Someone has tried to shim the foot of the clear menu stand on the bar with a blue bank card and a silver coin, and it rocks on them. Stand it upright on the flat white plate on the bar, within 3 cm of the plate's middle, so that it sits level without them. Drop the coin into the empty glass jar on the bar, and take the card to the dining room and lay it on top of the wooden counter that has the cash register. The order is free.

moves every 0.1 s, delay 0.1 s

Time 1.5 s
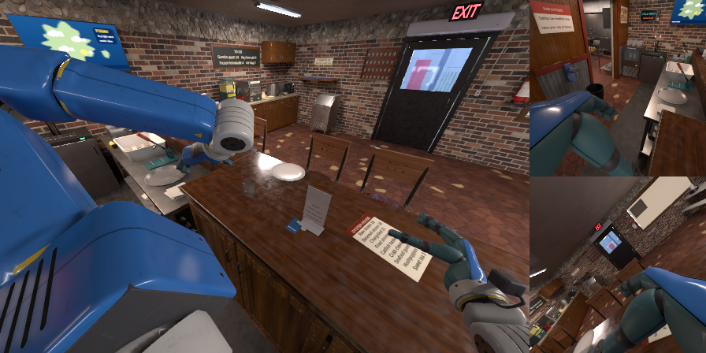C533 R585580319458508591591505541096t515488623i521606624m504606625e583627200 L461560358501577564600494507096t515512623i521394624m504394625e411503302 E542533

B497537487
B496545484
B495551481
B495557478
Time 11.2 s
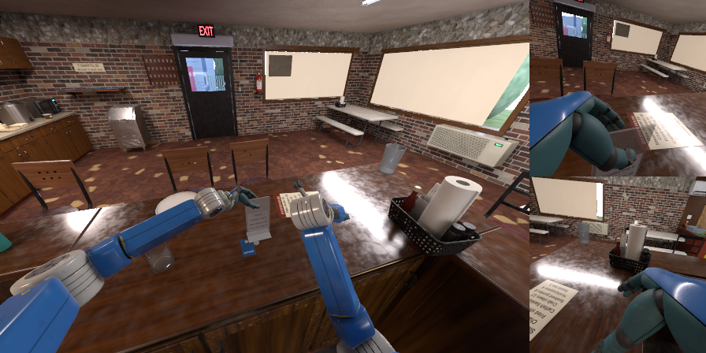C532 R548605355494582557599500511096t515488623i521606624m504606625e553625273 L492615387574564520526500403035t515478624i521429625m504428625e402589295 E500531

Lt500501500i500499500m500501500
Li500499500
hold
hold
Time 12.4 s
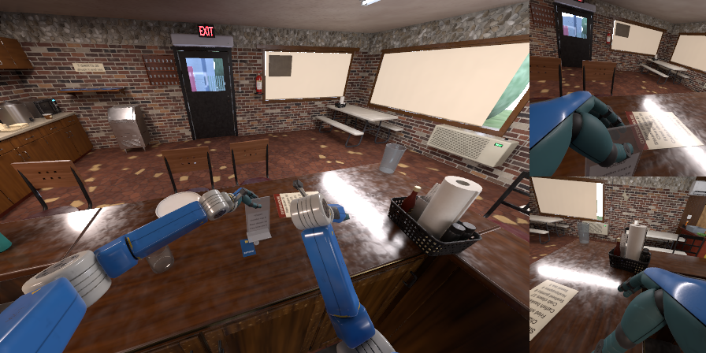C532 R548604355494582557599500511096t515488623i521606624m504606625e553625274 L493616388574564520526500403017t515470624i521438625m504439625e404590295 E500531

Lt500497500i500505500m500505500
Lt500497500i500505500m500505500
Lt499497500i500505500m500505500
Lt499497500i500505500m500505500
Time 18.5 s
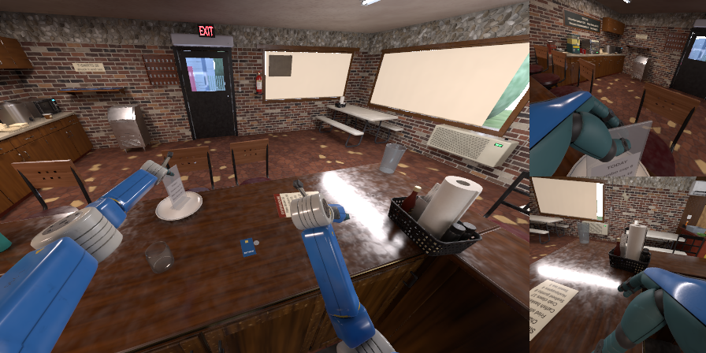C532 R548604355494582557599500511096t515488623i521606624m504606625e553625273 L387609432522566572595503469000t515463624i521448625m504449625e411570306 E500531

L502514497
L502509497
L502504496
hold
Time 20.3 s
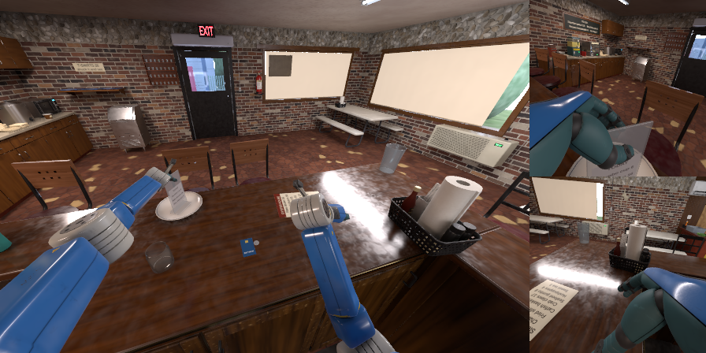C532 R548604355494582557599500511096t515488623i521606624m504606625e553625273 L387615432520567572595505469023t515473624i522436625m504434625e415572308 E500531

L499489488t500514501i500485501m500486500e472499488
L495481479t500512500
L493473469
L492466463
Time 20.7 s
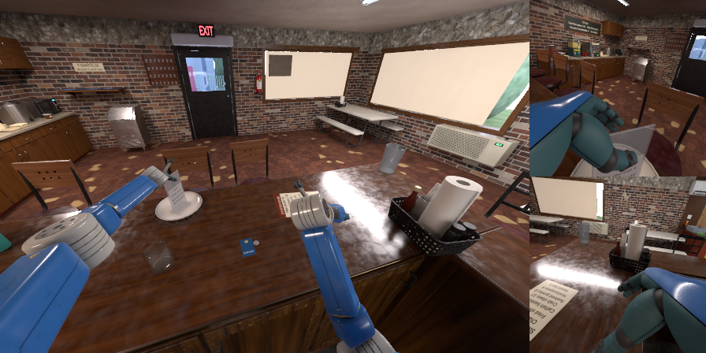C532 R548604355494582557599500511096t515488623i521606624m504606625e552625273 L386612428519567572595505469047t515484625i522422626m504422625e404572302 E500531

L492465462
L494468467
L497476476
L500485486
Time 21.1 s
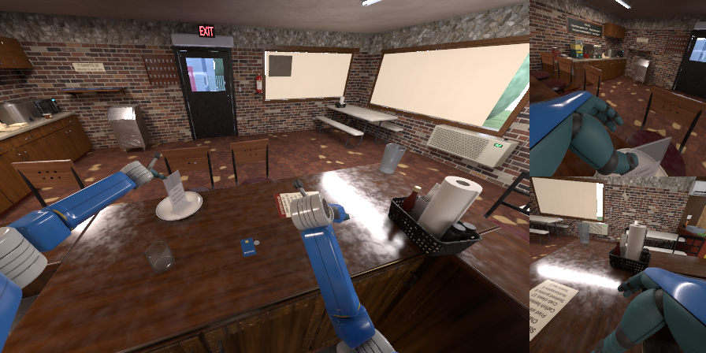C531 R548604355494582557599500511096t515488623i521606624m504606625e553626274 L382600415519567572595505470050t515485624i522421626m504420625e387567290 E500531

L501493494
hold
hold
hold
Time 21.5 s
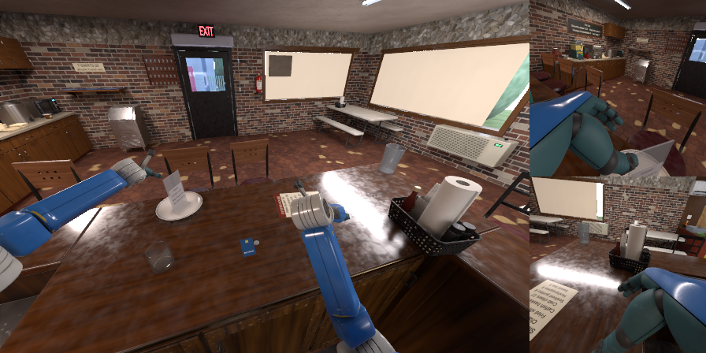C532 R548604355494582557599500511096t515488623i521606624m504606625e553626274 L382596412520567572595505469050t515485624i522421626m504420625e383565286 E500531

L501497498
hold
L501497499
L500497500
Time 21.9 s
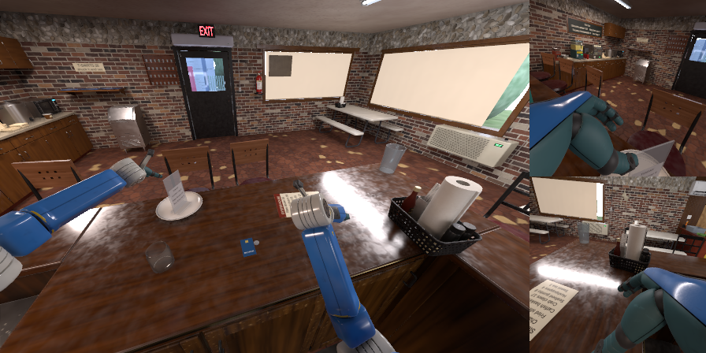C532 R548604355494582557599500511096t515488623i521606624m504606625e553625274 L382596412520567572595505469050t515485624i522421626m504420625e383565286 E500531

hold
hold
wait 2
Lt500503501i499497501m500504499
Lt500510501i498488501m500517490
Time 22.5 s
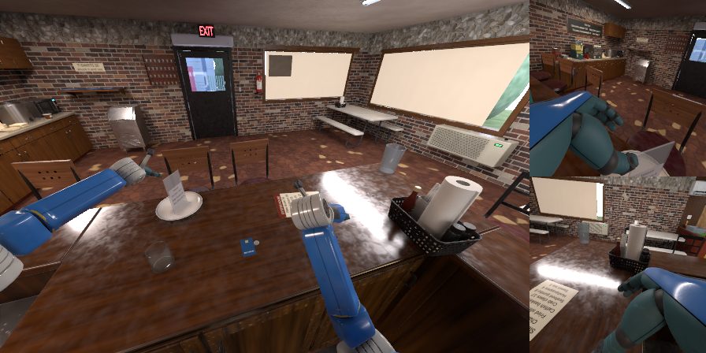C532 R548604355494582557599500511096t515488623i521606624m504606625e553625274 L381596412520567572595505469050t515485624i522421626m504420625e384565286 E500531

Lt500519501i496480500m501531472
Lt500522499i495480498m502531456
Lt500518498i496485497m502518461
hold
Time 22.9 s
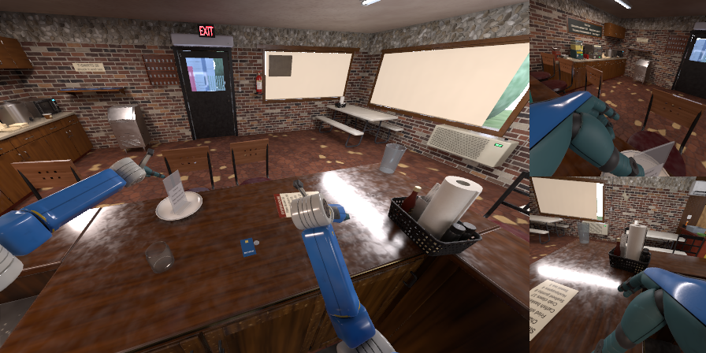C532 R548604355494582557599500511096t515488623i521606624m504606625e553625274 L381596412520567572595505469062t515503625i518401626m505451599e384565286 E500531

Lm501501491
hold
hold
hold
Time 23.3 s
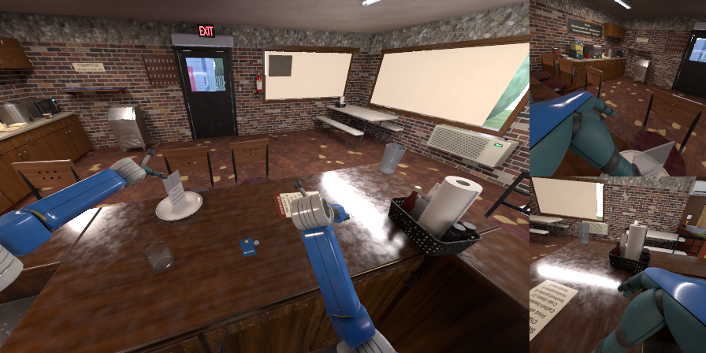C532 R548604355494582557599500511096t515488623i521606624m504606625e553625274 L381596412520567572595505469072t515512623i516394624m507457575e384565286 E500531

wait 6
L510499496499503501500t500487502i499514502
L520500493499506501500t500484500i499518498
L534501488499511501500t500485499i500516496
L544501485498514502500t500490494i500513486
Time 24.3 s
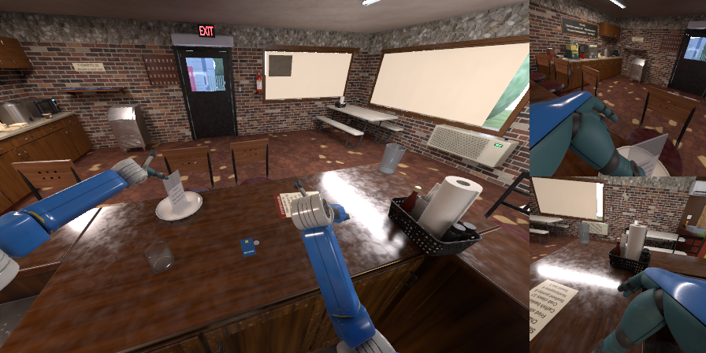C532 R548604355494582557599500511096t515488623i521606624m504606625e553625273 L385597411522568570594505466056t515502625i515406625m507457575e383565285 E500531

L553501482497517502500t500490488i501511485
L556502481497518502500t501489484i501510488
L557505481497519502500t501490487i502509494
L557509482497520502500t501490493i500503499
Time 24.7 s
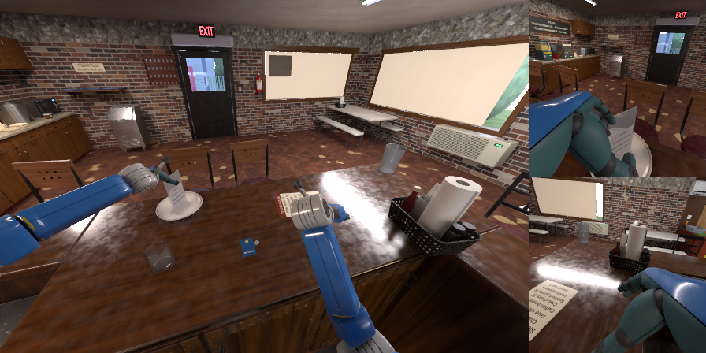C532 R548604355494582557599500511096t515488623i521606624m504606625e553625274 L407598404536571561582506444030t516486611i516424608m507457575e380564282 E500531

L556513482497520502500t500497498i501504500
L554516482497519502500i500501500
L553521481497517501500t499499499i500503499m500500498
L552524481497515501500t500497500i500501500m499500500
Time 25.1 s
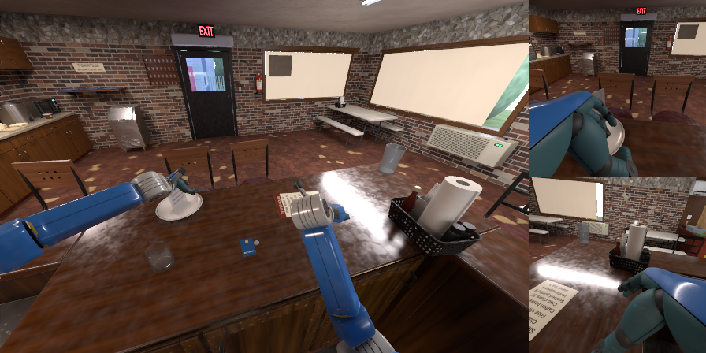C532 R548604355494582557599500511096t515488623i521606624m504606625e553625274 L429604396548574547565506424023t516481607i517428608m507457575e380565282 E500531

L551529481498514501500t500499500i500502500m500500499
L548531482498514502500t501498500i500500501m500500501
L546536482498514501500i500502499m500499500
L544537482498513501500i500499500
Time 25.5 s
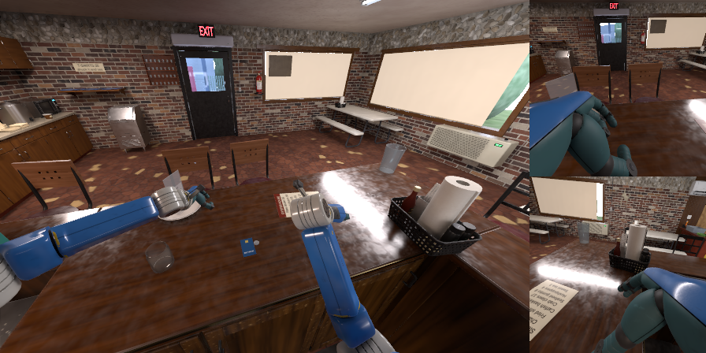C532 R548604355494582557599500511096t515488623i521606624m504606625e553625274 L448617388554577534548504413020t517478607i517430608m506457574e383571284 E500531

L542538482498513501500
L543539482498513502500
L543539482498513502500m500501500
L543538482498513501500
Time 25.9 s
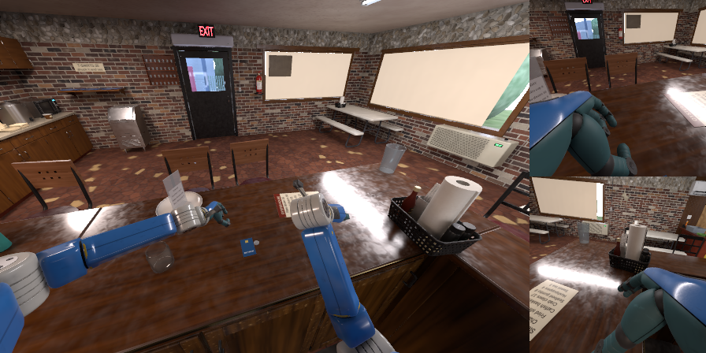C532 R548604355494582557599500511096t515488623i521606624m504606625e553625274 L465633381558579521532502405020t517477606i517429607m506456574e388579287 E500531

L540536484498512501500
L536532485499511501500
L528525488499508501500
L518516491499505501500
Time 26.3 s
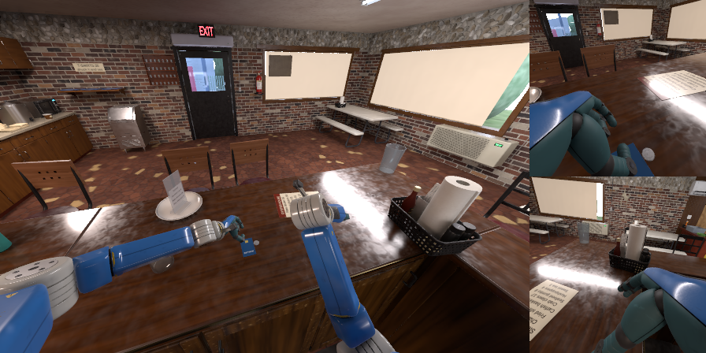C532 R548604355494582557599500511096t515488623i521606624m504606625e553625274 L480648375559580510516501401019t517477606i517429607m506457574e395587290 E500531

L510506495
L504501498500501500500
hold
hold
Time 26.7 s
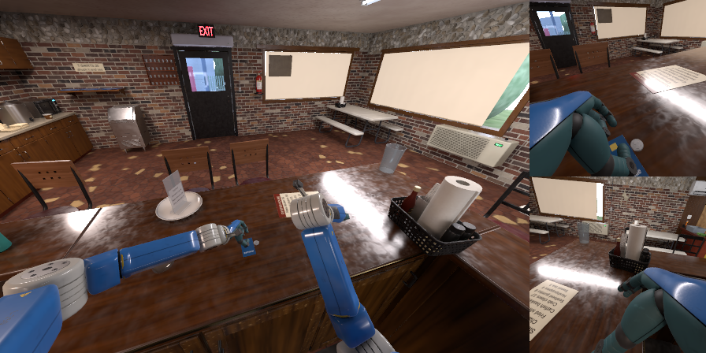C532 R548604355494582557599500511096t515488623i521606624m504606625e553625274 L484651373559580508513500401019t517477606i517429607m506457574e398589291 E500531

hold
hold
hold
L500499499
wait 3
L505503500
L510508501
L517513502
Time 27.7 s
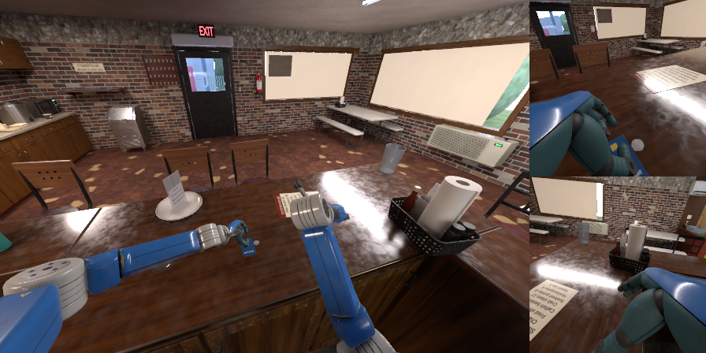C532 R548604355494582557599500511096t515488623i521606624m504606625e553625274 L483651373559580508513500401019t517477606i517429607m506457574e399590292 E500531

L519515503
L518516502
L514514501
L508512500
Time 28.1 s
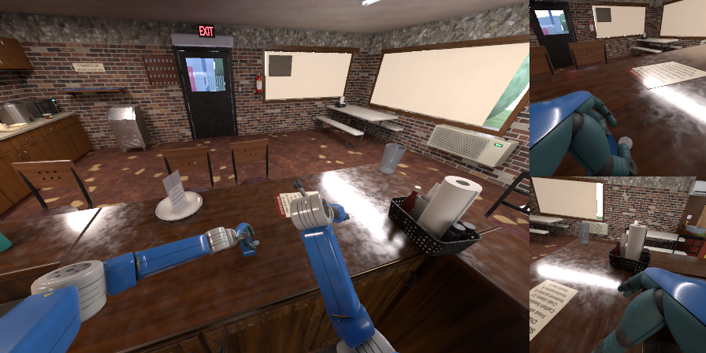C532 R548604355494582557599500511096t515488623i521606624m504606625e553625274 L490657375560580507513500401019t517477606i517429607m506457574e405595293 E500531

L504509499
L501505499
hold
hold
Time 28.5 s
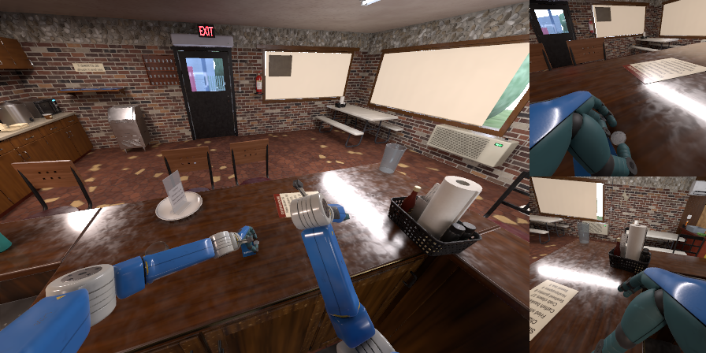C532 R548604355494582557599500511096t515488623i521606624m504606625e553625274 L492662375559580507513500401019t517477606i517429607m506457574e408598293 E500531

hold
L501499499
L500500499
L500501498
L500501498
L501500499
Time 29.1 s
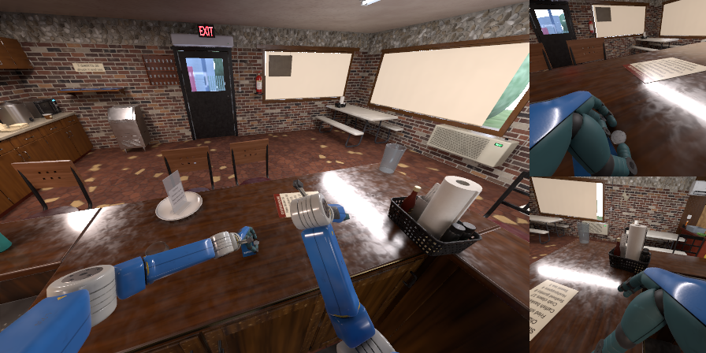C532 R548604355494582557599500511096t515488623i521606624m504606625e553625274 L492663375559580508513500401019t517477606i517429607m506457574e409598293 E500531

L501500499
L501501499
L500501499500501500500
hold
L500501499500500500500
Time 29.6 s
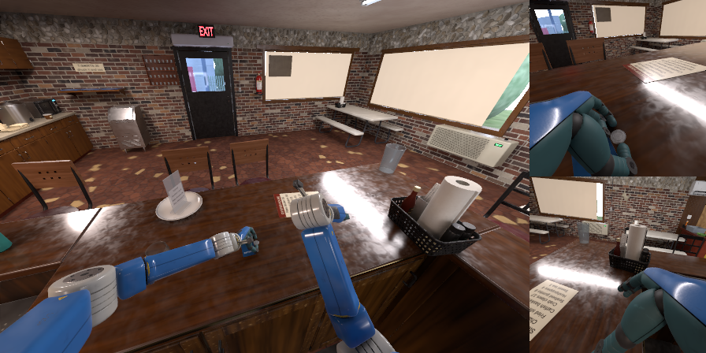C531 R548604355494582557599500511096t515488623i521606624m504606625e553625274 L492663376560580507512500401019t517477606i517429607m506457574e409598293 E500531

hold
Lt499500501
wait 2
L501500499t499495500i500505500
Lt500495500
L501501499
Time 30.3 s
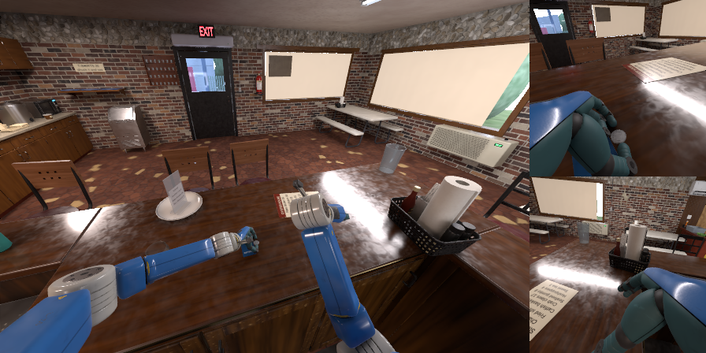C531 R548604355494582557599500511096t515488623i521606624m504606625e553626274 L492663376560580507512500401019t518477607i517429607m506457574e409598294 E500531

Li501505500
hold
Lt499503500i501504501
Li500504500
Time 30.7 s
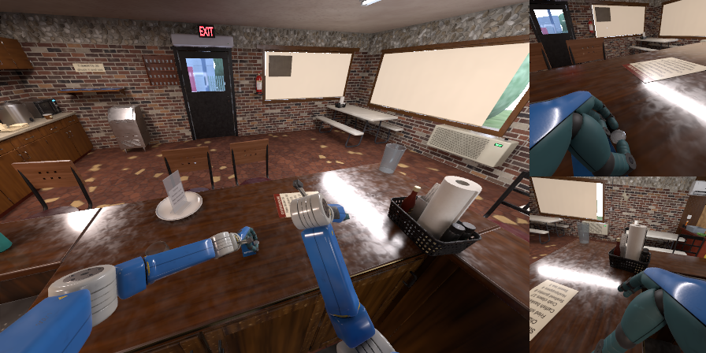C531 R548604355494582557599500511096t515488623i521606624m504606625e553625274 L492663376560580507512500401011t518472606i518436607m506457574e409598293 E500531

Li500505500
Li500505500
Li500504500
Lt499500500i500500499
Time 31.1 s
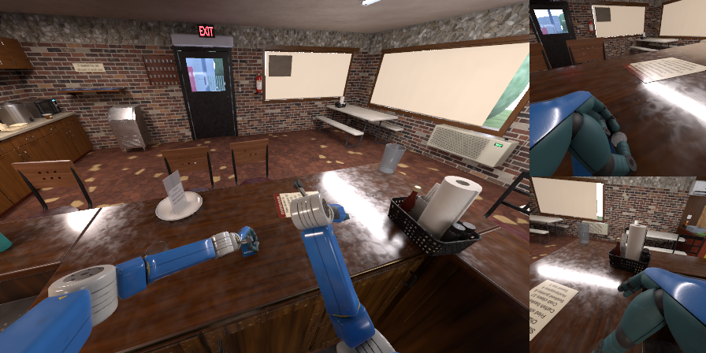C532 R548604355494582557599500511096t515488623i521606624m504606625e553625274 L492663376560580507512500401011t518475606i518440608m506457574e409598293 E500531

Lt499497499i500501499m500500499
Lt500496499i501502499m500500497
hold
Lm500500497
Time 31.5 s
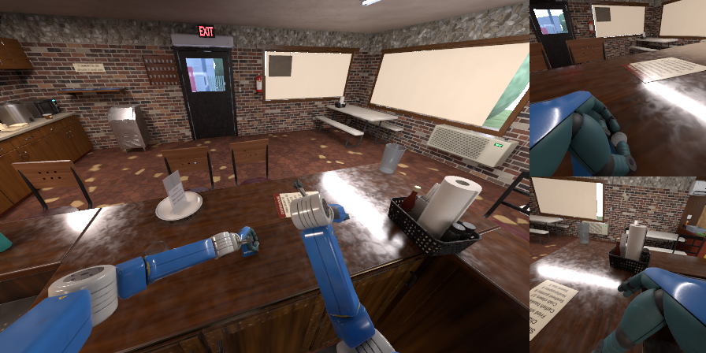C531 R548604355494582557599500511096t515488623i521606624m504606625e553625274 L492663376560580507512500401011t518474606i518440607m506457573e409598293 E500531

Li500504498m500500497
R501499500 Lt499498499m500500497
hold
Lm500500497
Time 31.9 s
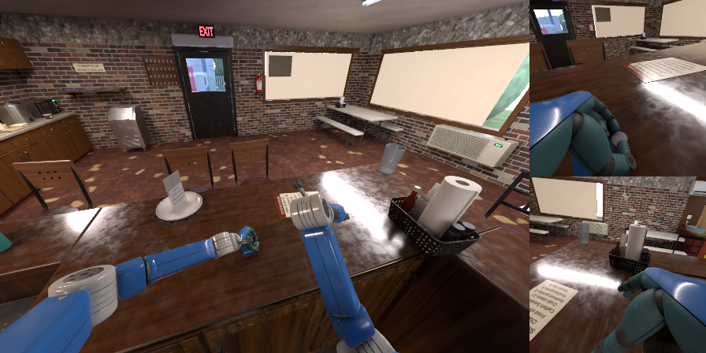C531 R548604355494582557599500511096t515488623i521606624m504606625e553625274 L492663376560580507512500401010t518473607i518440608m506457569e409598293 E500531

hold
Ri499500500m500493500
Ri497500500m500467494 Lm500499498
Ri495500500m501444473
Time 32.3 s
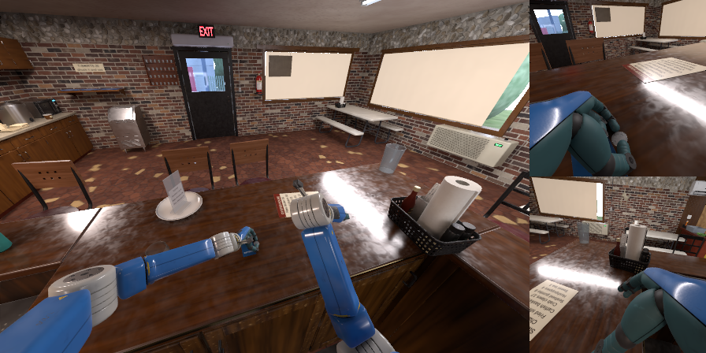C531 R548604355494582557599500511096t515488623i521606624m504605625e553625274 L492663376560580507512500401010t518473607i518440608m506457566e409598293 E500531

Ri495500500m502448456
Rm502470460
Rm501490476
hold
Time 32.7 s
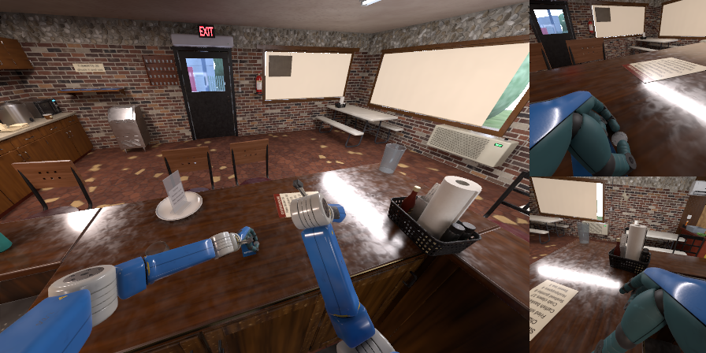C531 R548604355494582557599500511072t515488623i515605624m506545582e553625274 L492663376560580507512500401010t518473607i518440608m506456565e409598293 E500531

Rm500499494
hold
hold
hold
hold
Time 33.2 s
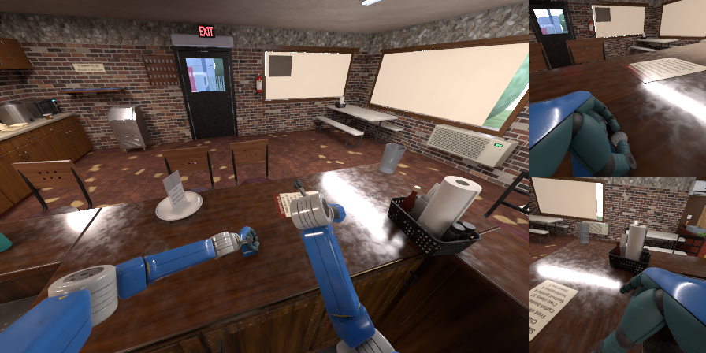C531 R548604355494582557599500511072t515488623i515605624m506543574e553625274 L492663376560580507512500401010t518473607i518440608m506456565e409598293 E500531

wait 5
L500496499
L499490498
L496482498t498499498i500503499
L492476497m500500501
L484467495t498500499m500500502
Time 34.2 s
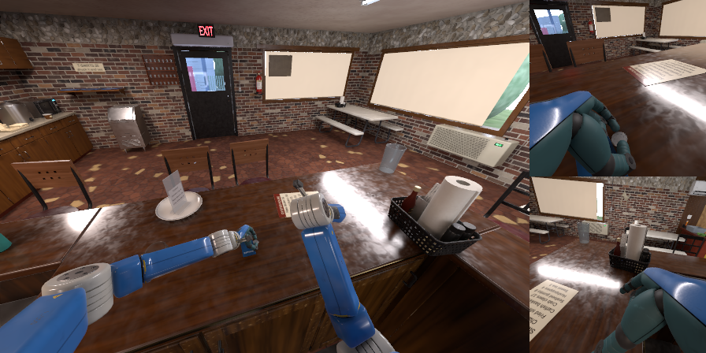C532 R548604355494582557599500511072t515488623i515605624m506543574e553625274 L491659375560580507512500401011t518473606i518440608m506456565e407596293 E500531

L477460492
L467459489500498500500t500499500m500500502
L460464486501496500500
L453469485501494500500
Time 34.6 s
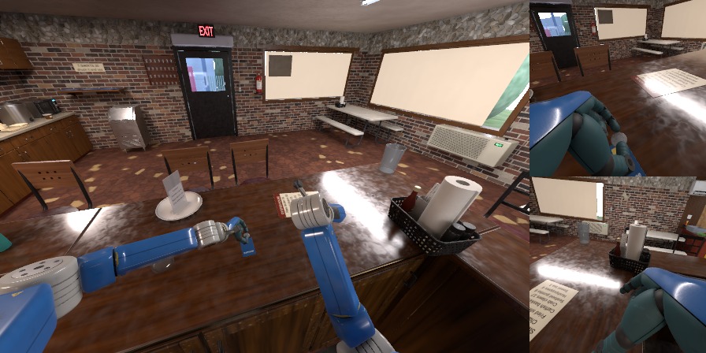C532 R548604355494582557599500511072t515488623i515605624m506543574e553625274 L481645372559580509514500401011t517474607i518440608m506456567e396587291 E500531

L450473484501493500500
L450476484501492500500
R500499499t500505502i500490502 L450477484502492500500t500497498i501505498m500500499
R495503499t500512501i500483498 L450478484502493501500t500496498
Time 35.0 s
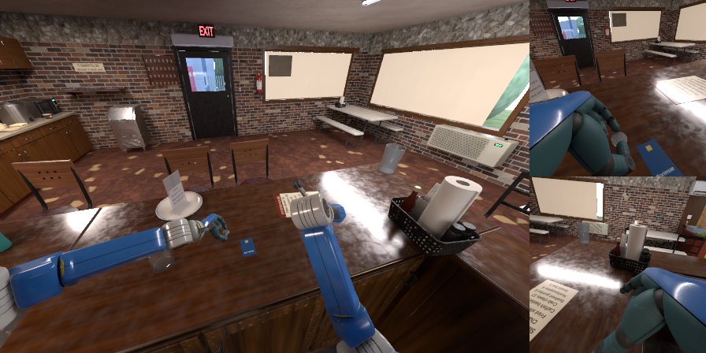C532 R548604355494582557599500511071t515488623i515605624m506543574e553625274 L461635367558580516524502403011t517474607i518440608m506456567e382579280 E500531

R488508500501499500500t500512501i500484497 L450478485502493501500t500497498m500500498
R478516501500498500500t500512500i500487489 L450480484501491500500i501504498m500500499
R469521502500498500500i500495492e489503493 L449482484502490500500t499499498m500500501e481472467
R461526502500497500500t500503498i500496493e493502495 L448485483502488501500t499499499
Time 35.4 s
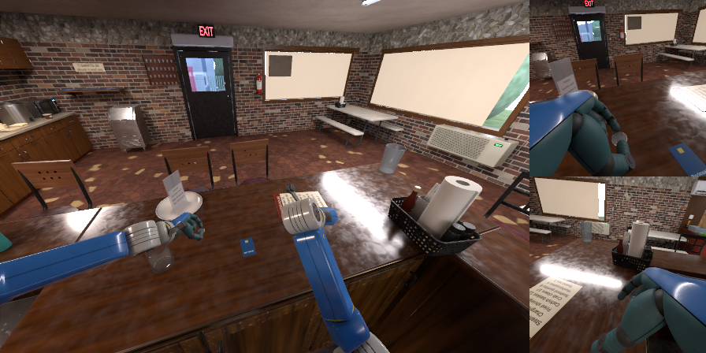C532 R541609356493582557599500513046t515502625i515584618m506543574e551626272 L440627362555580525535505407010t518473607i518439609m506456566e371569266 E500531

R458528502500497500500t500505494i500498495e497501499 L449490483503486501500
R458530503500496501500t500505492e498499502 L454499484503484501500m500500501
R457529504500496501500e496497505 L461507486503483501500e494506474
R457529503500496501500t500504491e494495506 L468512489503487501500e497524475
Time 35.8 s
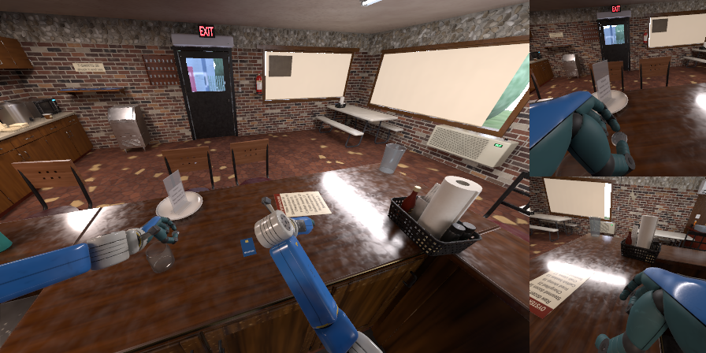C531 R525621358491582556599500517039t516508619i515581612m506543574e549627271 L420624356548579538553509416010t517473607i518440608m506456567e366560254 E500531

R456530503500497500500t500504494i500499500e495493512 L473515491502491500500e499537472
R456530503500497500500t500503501i500496499m500500499e494491514 L474517492501495500500e501535474
R456529503500496501500t499500500i499500500m500501500e493488518 L475518492e502527478
R457528503500496501500t500501497i500501500e492485520 L481516493e502518485
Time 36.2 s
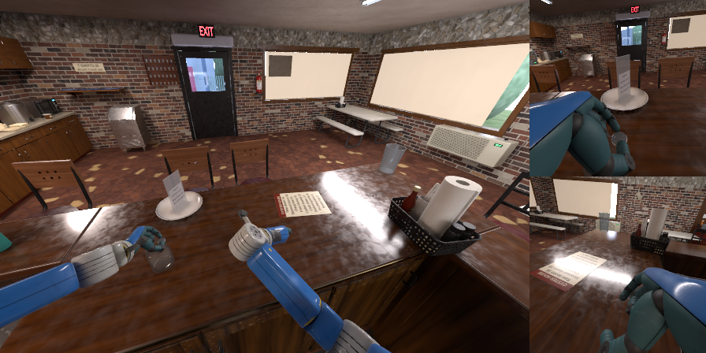C531 R509632360489582556598499520034t516512613i515580611m506543574e547624275 L410630354543578545562510422010t517473607i518440608m506456568e365571243 E500531

R458529503500496501500t500500496e489482522 L487513495e502513490
R461527503500496501500t500500497e486481521 L494506497
R466523502t500500499e484481518
R475516501500498500500e486484514
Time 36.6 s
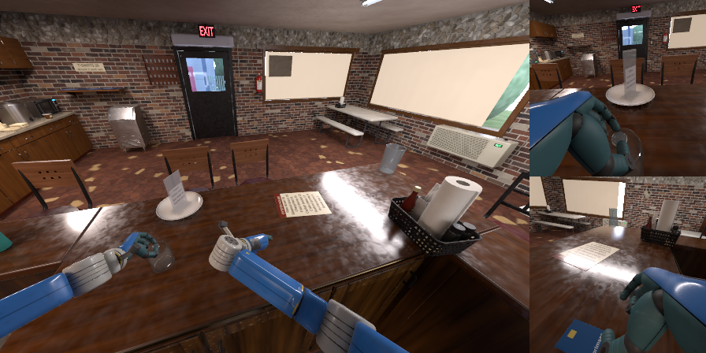C531 R492644361486582556597500525035t515513611i515581611m506544574e543618283 L404636352543578545562510422010t517473607i518440608m506456568e366576238 E500531

R484510500500498500500e490487511
R493504499e495492506
Re498496503
hold
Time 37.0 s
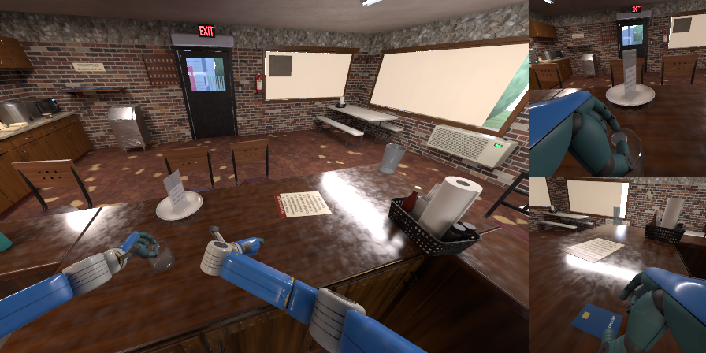C532 R484649362485582556596499527035t515513610i515581611m506544574e539613288 L404636352543578545562511422010t517473607i518440608m506456568e366576238 E500531

hold
hold
R500504504e498495505 Lt500499499i500502499
R500509509e497490509 Lt499500500i500501500
